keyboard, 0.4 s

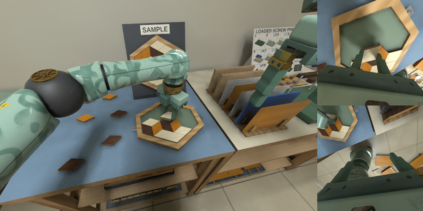R 239 141 174, 0 100 0, 100 0 7, 110. L 45 364 343, -2 100 0, 67 1 -74, 37. Base. Camera 421, 0 68 73, 100 0 0

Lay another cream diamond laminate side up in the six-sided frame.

L> a2 f9 e1 x10
